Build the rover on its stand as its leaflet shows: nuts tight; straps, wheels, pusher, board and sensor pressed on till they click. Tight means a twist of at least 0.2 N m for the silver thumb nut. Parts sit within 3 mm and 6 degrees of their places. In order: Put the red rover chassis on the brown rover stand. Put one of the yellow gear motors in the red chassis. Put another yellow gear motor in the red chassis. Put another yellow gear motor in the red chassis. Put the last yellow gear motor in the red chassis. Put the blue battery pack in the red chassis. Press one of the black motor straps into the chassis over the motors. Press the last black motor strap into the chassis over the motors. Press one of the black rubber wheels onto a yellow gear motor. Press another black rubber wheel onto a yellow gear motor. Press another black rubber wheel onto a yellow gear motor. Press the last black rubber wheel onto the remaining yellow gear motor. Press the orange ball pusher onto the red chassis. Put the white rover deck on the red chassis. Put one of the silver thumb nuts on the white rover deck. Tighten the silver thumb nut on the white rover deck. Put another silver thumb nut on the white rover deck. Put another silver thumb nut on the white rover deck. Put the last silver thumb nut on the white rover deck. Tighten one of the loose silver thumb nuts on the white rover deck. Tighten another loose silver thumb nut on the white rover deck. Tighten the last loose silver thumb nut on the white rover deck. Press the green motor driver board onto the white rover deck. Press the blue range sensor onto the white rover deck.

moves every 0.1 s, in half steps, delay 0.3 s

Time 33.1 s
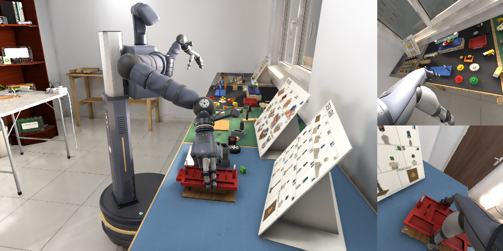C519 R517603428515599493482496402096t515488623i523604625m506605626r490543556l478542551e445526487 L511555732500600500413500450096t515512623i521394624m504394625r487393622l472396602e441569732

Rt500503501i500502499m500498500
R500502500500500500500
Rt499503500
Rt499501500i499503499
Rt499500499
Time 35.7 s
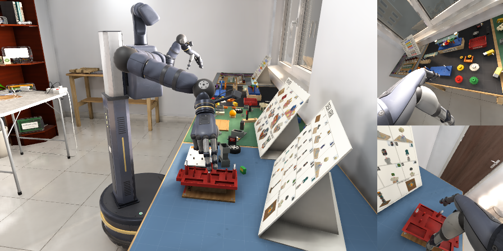C519 R517588428516598493482496402096t515488623i524604625m506606626r490541564l478539558e443520488 L511555732500600500413500450096t515512623i521394624m504394625r487393622l472396602e441569732

Rr500499501
L500500500
hold
hold
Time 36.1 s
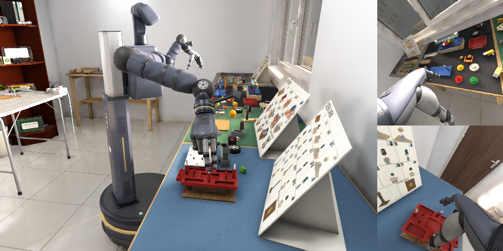C519 R517588427516598493482496402096t515488623i524604625m506606626r490541565l479539559e443520488 L511555732500600500413500450096t515512623i521394624m504394625r487393622l472396602e441569732

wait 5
R502500501
hold
hold
hold
Rm500499500
Ri497502499m499483499
Ri494502499m499454486
Ri493501499m500443461
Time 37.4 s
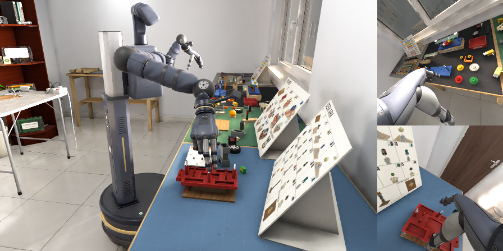C519 R517588428516598493482496402096t515487623i524604625m506606626r490540566l479539559e443520488 L511555732500600500413500450096t515512623i521394624m504394625r487393622l472396602e441569732

Ri495501499m501459453
Rm501484465
Ri499501500m501497485
Rm500499495
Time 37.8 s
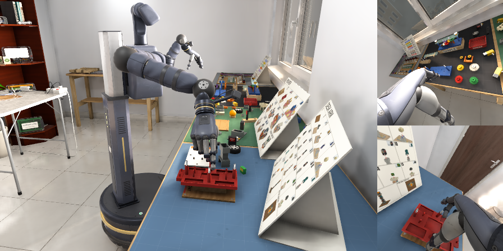C519 R517588428516598493482496402076t515487623i517605624m505551599r490540566l479539559e443520488 L511555732500600500413500450096t515512623i521394624m504394625r487393622l472396602e441569732

hold
R505484503501498498500t500508502i499488502
R513458510499492497500t500512501i499488501e491494504
R527438521500484496500t500511501i499489500
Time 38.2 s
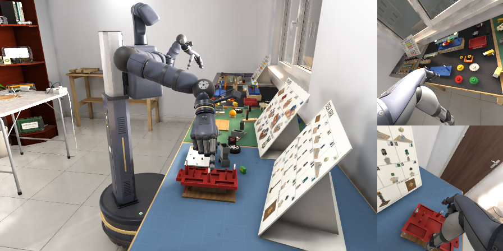C519 R517588428516598493482496402072t515487623i516605624m506543574r490540566l479539559e443520488 L511555732500600500413500450096t515512623i521394624m504394625r487393622l472396602e441569732

R545428534502474492500t500511500i500495499
R556430546504468490500t500512500i500492499
R560442551504466490500t500512500i500489500
R559452553504464490500t500511500i500489500
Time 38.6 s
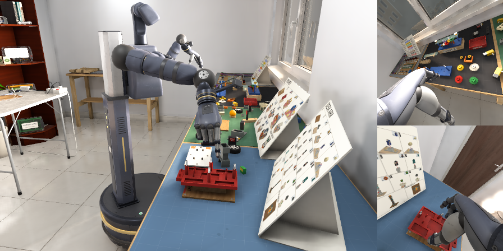C519 R522578431519598495490497401053t515499624i515591626m506543574r490540566l479539559e441518489 L511555732500600500413500450096t515512623i521394624m504394625r487393622l472396602e441569732

R557460556504462490500t500510500i500488500
R557466561505462491500t500509500i500493500
R555470567507462493500t500508500i500494500
R553474570504464493500t501501499i501495499
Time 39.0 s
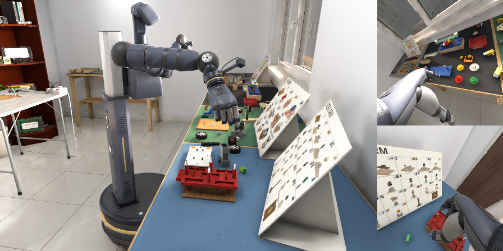C519 R536564444527596505520499402030t515515625i515577626m506543574r490540566l479539559e441516490 L511555732500600500413500450096t515512623i521394624m504394625r487393622l472396602e441569732

R551478574504464493500t501511498i502484497m500500498r500500498l500500498
R550484580505462496500t500501500i500498500m500501500r500500501l500499500
R548486583505462496500t501510498i501492498m500500499r500500499l500500499
R545490591504462498500t500497501i499507501m500500501r500500501l500500501
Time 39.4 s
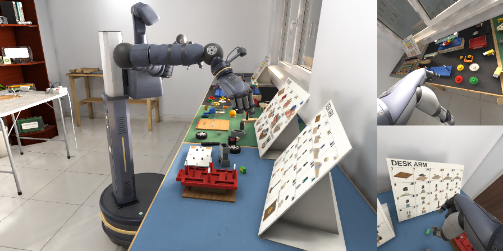C519 R547559458528595514543501410021t515521624i515571625m506543574r490540566l479539559e442517489 L511555732500600500413500450096t515512623i521394624m504394625r487393622l472396602e441569732

R541496598503464499500m500500501
R538500603503466499500t499495501e534514490
R533502603501468498500
R529506602500468500500
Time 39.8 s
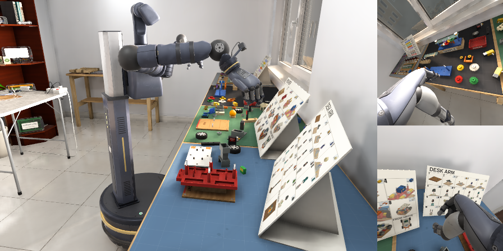C519 R557556477524594525567502426013t516527624i516566624m506543573r490540565l478539559e447519487 L511555732500600500413500450096t515512623i521394624m504394625r487393622l472396602e441569732

R525508605499470502500
R523510608497474501500
R520512609497476501500
R516512608497476501500
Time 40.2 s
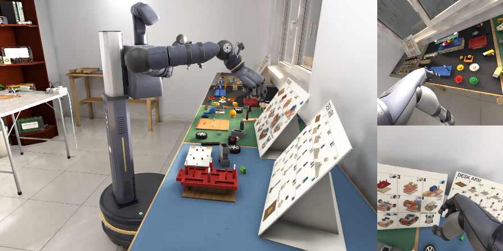C519 R565558503516594530585502447019t515523624i515570625m506544574r490540566l478539559e457520485 L511555732500600500413500450096t515512623i521394624m504394625r487393622l472396602e441569732

R514514607497478501500e559508499
R513516609497480501500e567510501
R513516609494480501500e575510504
R511518608494482501500e582516508
